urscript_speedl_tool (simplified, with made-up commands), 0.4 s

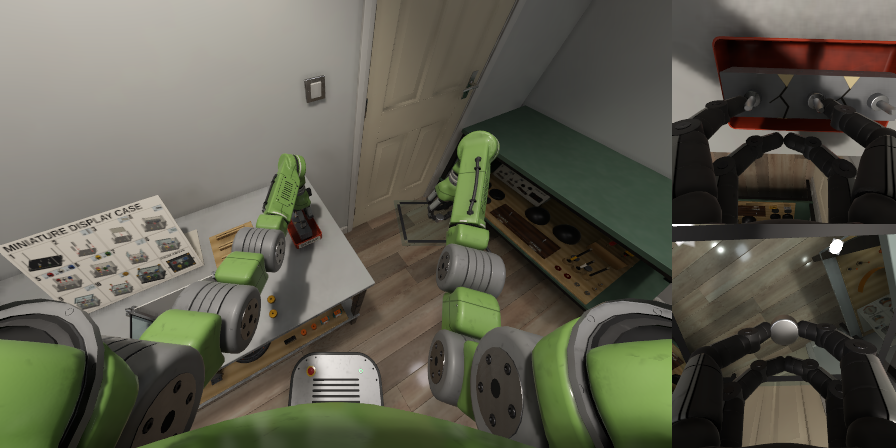R 345 596 460, 0 100 0, -100 0 0, 20, tips 18 -17 145, 18 19 146, -18 5 141, -18 -4 141. L -133 726 544, 3 100 -1, -46 2 89, 68, tips 18 42 146, 18 -42 146, -18 -8 140, -18 8 140. Base. Head 0 55. Camera 818, 0 82 57, 100 0 0

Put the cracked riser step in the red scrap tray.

right: speedl(in_tool([0.000, -0.001, 0.000, 0.00, 0.00, 0.00]), a=5)
right: rq_move(245)
right: set_thumb([0.000, 0.000, 0.000])
right: set_index([0.000, 0.000, 0.000])
right: set_middle([0.000, 0.000, 0.000])
right: set_ring([0.000, 0.000, 0.000])
left: speedl(in_tool([0.002, 0.001, 0.053, 0.00, 0.00, 0.00]), a=5)
left: rq_move(148)
left: set_thumb([0.000, 0.000, 0.000])
left: set_index([0.000, 0.000, 0.000])
left: set_middle([0.000, 0.000, 0.000])
left: set_ring([0.000, 0.000, 0.000])
set_base([0.000, 0.000, 0.000])
set_head([0.00, 0.00])
